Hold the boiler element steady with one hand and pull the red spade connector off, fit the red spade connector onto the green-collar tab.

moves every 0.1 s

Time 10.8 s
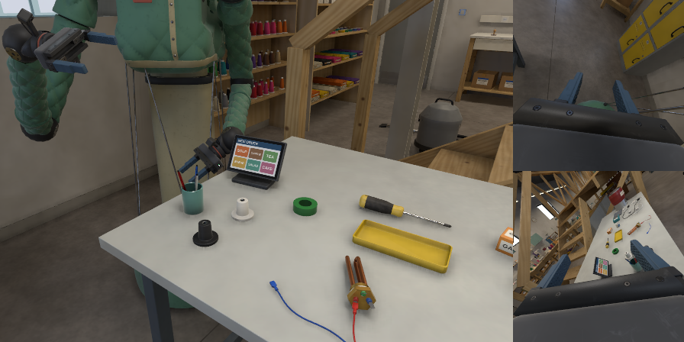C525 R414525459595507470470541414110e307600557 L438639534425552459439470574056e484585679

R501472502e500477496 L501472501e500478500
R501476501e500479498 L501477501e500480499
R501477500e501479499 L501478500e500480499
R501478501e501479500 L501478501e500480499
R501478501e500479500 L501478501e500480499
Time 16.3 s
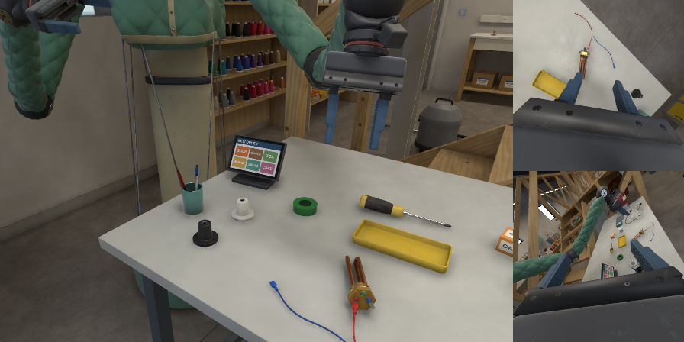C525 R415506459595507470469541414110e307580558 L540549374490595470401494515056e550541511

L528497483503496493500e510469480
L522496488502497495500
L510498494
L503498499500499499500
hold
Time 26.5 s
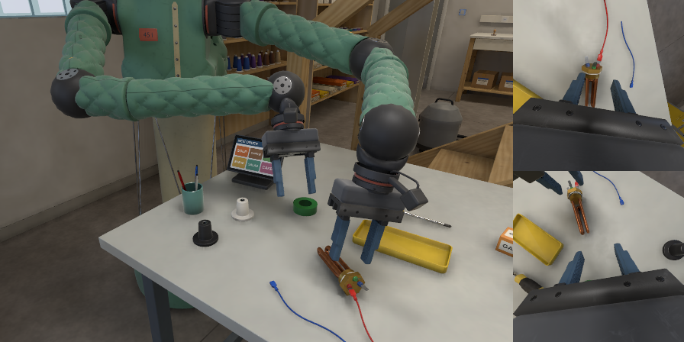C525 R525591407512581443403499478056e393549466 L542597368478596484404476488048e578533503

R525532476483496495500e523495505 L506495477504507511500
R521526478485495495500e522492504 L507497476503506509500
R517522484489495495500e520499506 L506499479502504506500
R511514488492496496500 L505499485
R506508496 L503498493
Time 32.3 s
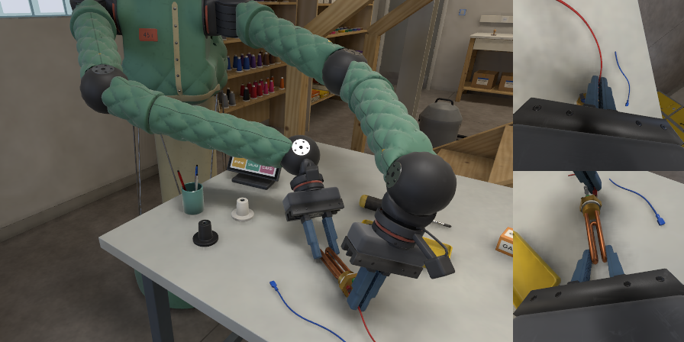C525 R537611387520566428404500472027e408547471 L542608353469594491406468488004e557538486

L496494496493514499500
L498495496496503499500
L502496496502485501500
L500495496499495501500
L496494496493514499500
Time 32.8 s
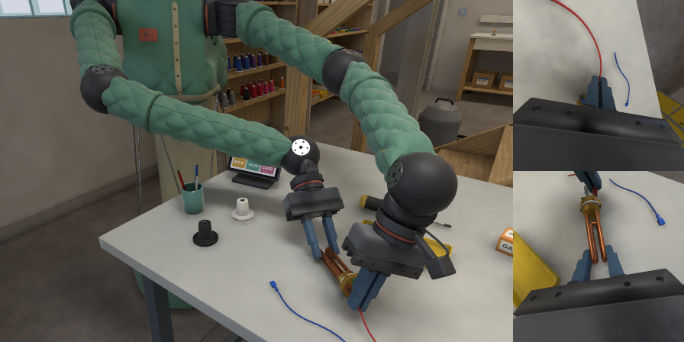C525 R537611388520566428404500473027e408547471 L541608353468594490406468494004e557538485

L498495497497504499500
L501497499504485501500
L500498501501495500500
L496497501494516498500
L497497501496512499500
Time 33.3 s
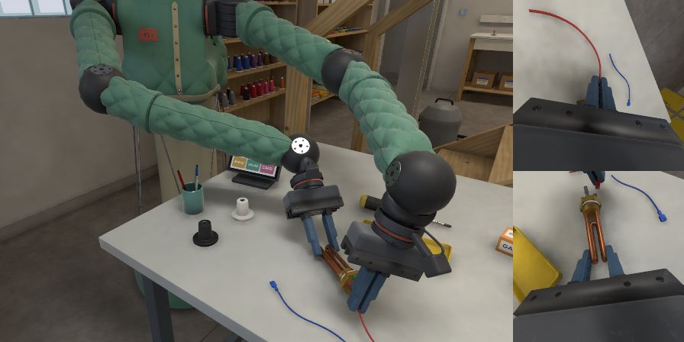C525 R537611389521567429404500471027e408547471 L541607351469594489405469503004e556538485

L500497501501496501500
L501498501503491501500
L500498501
hold
hold
hold
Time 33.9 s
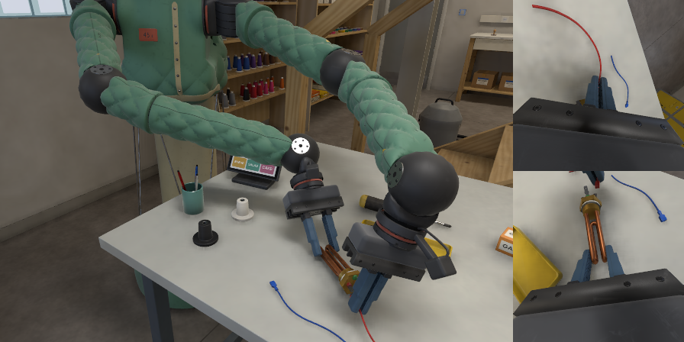C525 R537611389521567429404500471027e408547470 L541607351468594489406468494004e555538485

hold
L499497502
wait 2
L499497502
L500496502498499499500
L500493501494498499500
L503490502488497498500
L504487503484496497500
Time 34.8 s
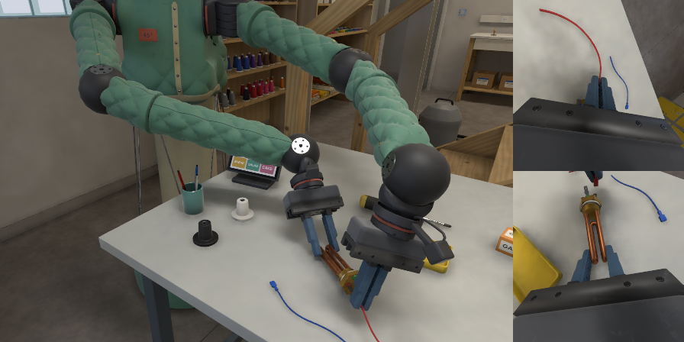C525 R537611389521567429404500471027e408547471 L542605351471593478405470495004e562538489

L506485505481494497500
R499498501 L505484506480494497500e529503528
L506486508480495497500
L505486509481495497500
L504489509482495497500
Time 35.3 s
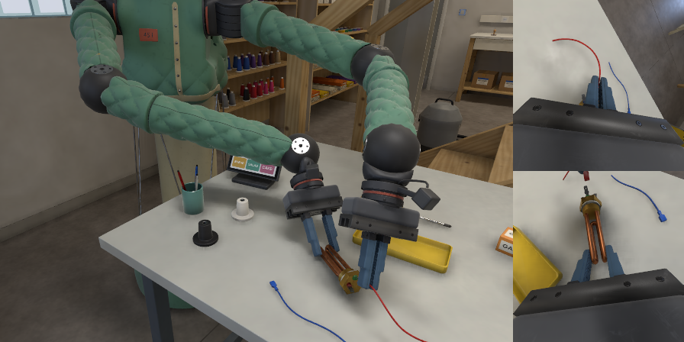C525 R537611389521567429404500471027e408547470 L546599355481581445404474495004e581537507

L503492508483496498500
L501495507486497498500
L500496506490497499500
L498498504494498499500
hold
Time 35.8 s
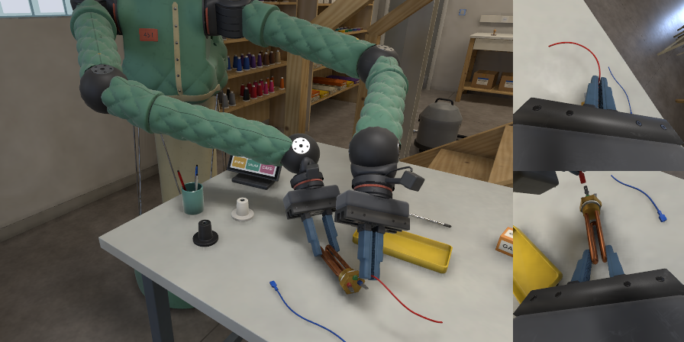C525 R537611389521567429404500472027e408547471 L547597357486570429403476495004e588539517

hold
hold
hold
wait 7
L497498501500501500500
L496499501500502500500
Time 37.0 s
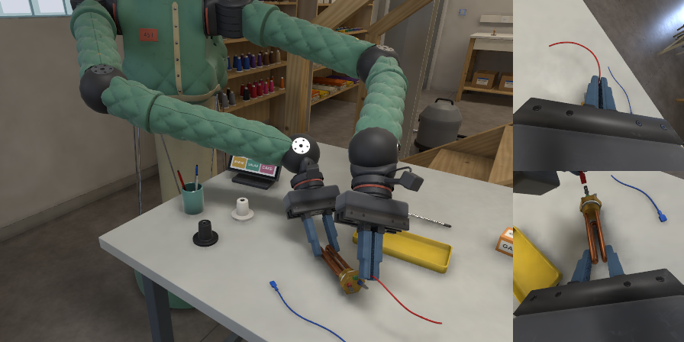C525 R537611389521567429404500472027e408547471 L546598357485570430403476496004e588539517

L497500502
L498500503
L498501504
R499498500 L497502505501500500500
R499498499499500500500 L497504506
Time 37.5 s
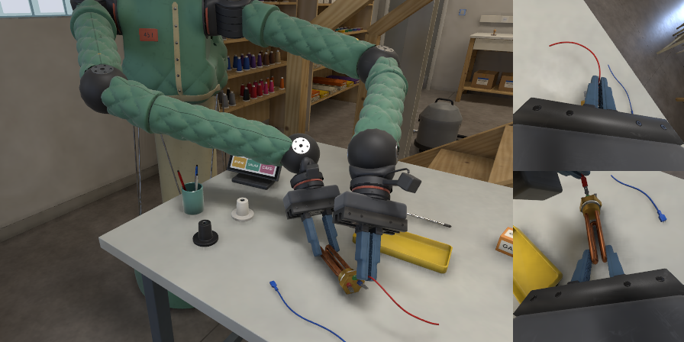C525 R537611389521567429404500472027e408547471 L546599358485570430403476496004e588539517

R498498497 L497506507502500500500
R498498496 L497510509504499502500
R498498494 L496513510505498503500
L494515512504502499500
R499498492498501499500 L493517513504506496500
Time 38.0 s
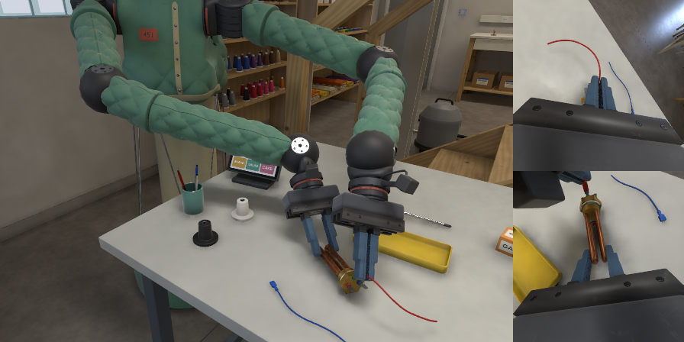C525 R537611390521567429404500471027e408547471 L545600359485570430403475496004e588540518

L495516511505502499500
L496516511506497503500
R498498491 L496516511506499502500
L495515510505502499500
R499498493498500500500 L496511508503503498500
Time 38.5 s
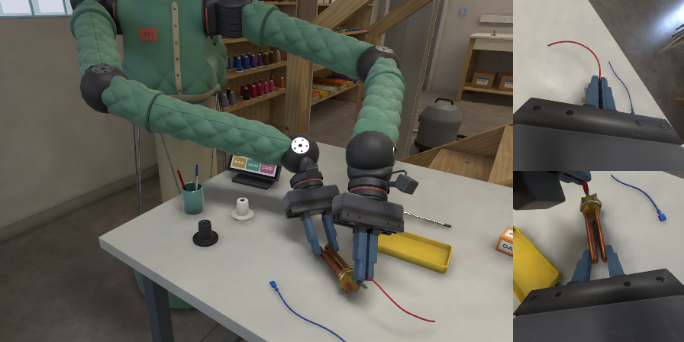C525 R537611390521567429404500472027e408547471 L545600359485570430403475496004e588540518

R499498496499500500500 L497506505502502499500
R499498498 L498502503501501499500
R499498499 L498499501500500499500
R499498500 L499496499
L499495499499500500500e495500493
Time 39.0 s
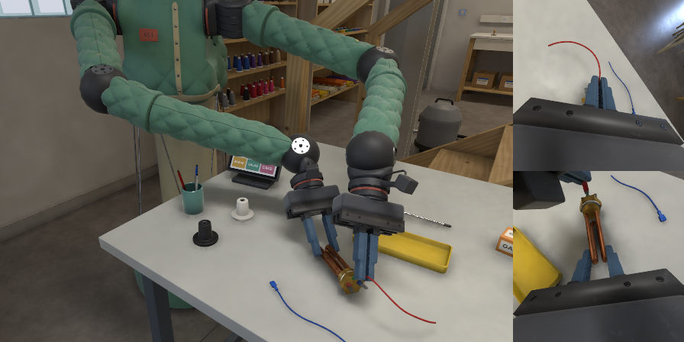C525 R537611389521567428404500472027e408547471 L545600359485570430403475497004e589540519

R499498501
L499495501
hold
hold
L499497501
R499498502501500500517 L498499501500500500518
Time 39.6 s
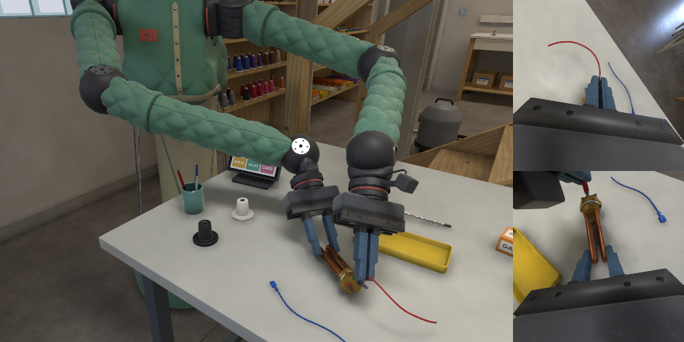C525 R537611389521566428404500472027e408547470 L545599359485569429403475497004e589539519

hold
hold
L499498502
R498498502500500500506 L499498502
R498497504 L499495504
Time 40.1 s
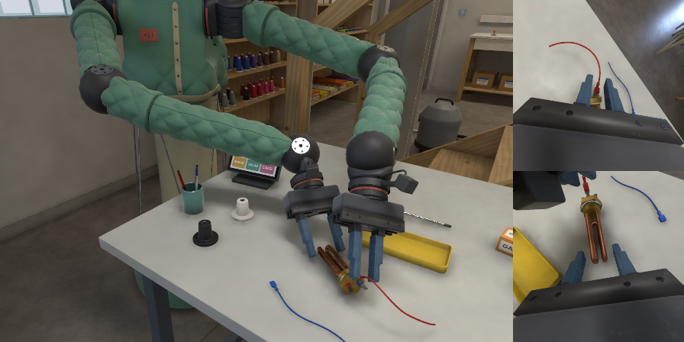C525 R537611389521567428404500472050e408547470 L545600359485569429403475497022e589539519

R498494506500500500506 L500491507501500500504
R496488511 L501484510
R494483517 L502477511500500500510
R492479521 L501469511
R492479522 L500463509500500500510
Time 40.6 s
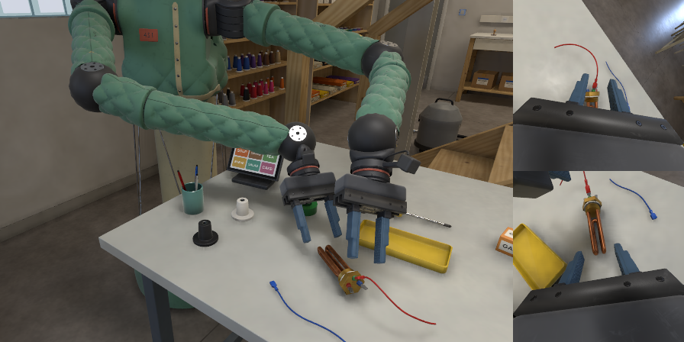C525 R535605396521566428404500472056e402545468 L546591363485569430403475497036e592536522

R493481520 L500463507
R495486515 L499470504
R498491509 L499481501
hold
hold
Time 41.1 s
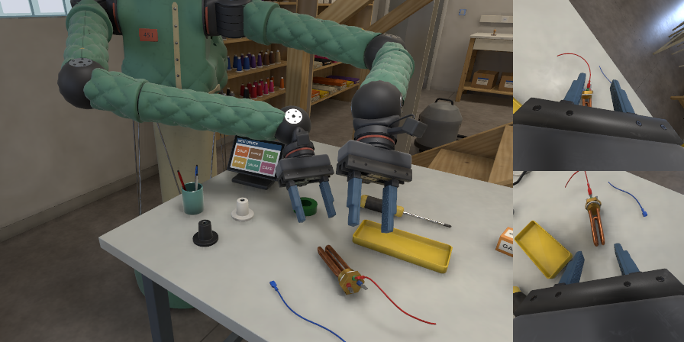C525 R533599402521567428404500472056e398543466 L547579364485570430403475496046e594532524

hold
L498498502
R498498501
hold
R498498501 L499498502
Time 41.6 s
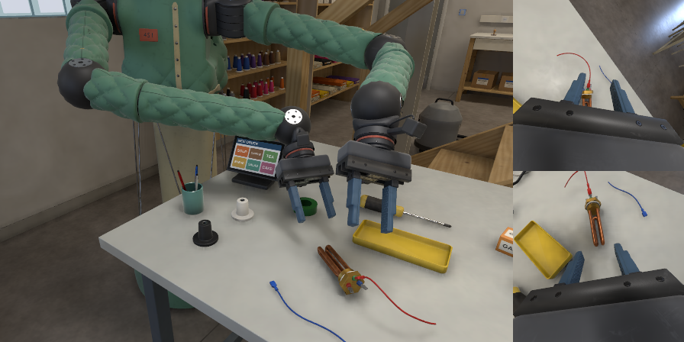C525 R533599402521567428404500472056e398543466 L547579365485570430403475497046e594532524

L499498502
hold
hold
hold
hold
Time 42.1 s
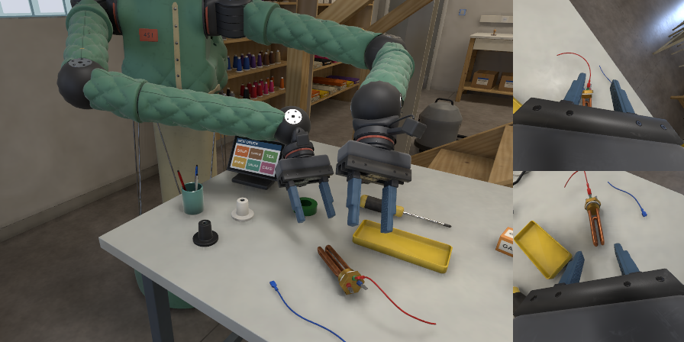C525 R533599402521567428404500472056e398543466 L547579365485570430403475497046e594532524

hold
hold
hold
hold
hold
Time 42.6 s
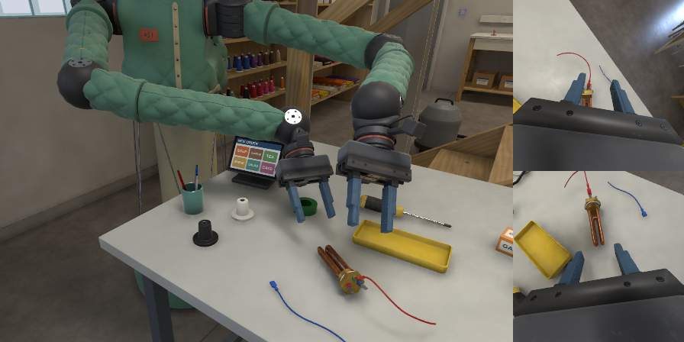C525 R533599402521567428404500472056e398543466 L547579365485570430403475497046e594532524

done
